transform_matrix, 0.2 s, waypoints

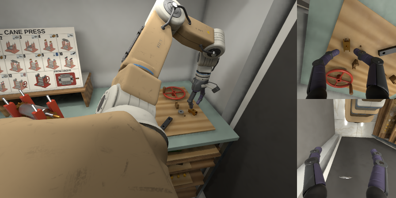R 346 -216 298, 0 0 -100, 0 100 0, 126, tips 0 -74 146, 0 74 147. L 364 555 70, 0 0 -100, -88 -47 0, 37, tips 0 27 146, 0 -27 147. Base. Head 80 36. Camera 47 88 479, 14 79 -59, 99 -17 0
right matrix: -1.000 0.001 -0.001 0.346 0.001 1.000 0.001 -0.216 0.001 0.001 -1.000 0.298; gripper: 0.126; thumb: 0.000 -0.074 0.146; index: 0.000 0.074 0.147
left matrix: 0.471 -0.882 -0.001 0.364 -0.882 -0.471 0.003 0.555 -0.003 0.000 -1.000 0.070; gripper: 0.037; thumb: 0.000 0.027 0.146; index: 0.000 -0.027 0.147
base: 0.000 0.000 0.000
head: 1.399 0.632

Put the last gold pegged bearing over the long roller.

right matrix: -1.000 0.000 -0.001 0.347 0.000 1.000 0.001 -0.215 0.001 0.001 -1.000 0.298
left matrix: 0.471 -0.882 0.000 0.364 -0.882 -0.471 0.002 0.555 -0.002 -0.002 -1.000 0.048; index: 0.000 -0.026 0.147
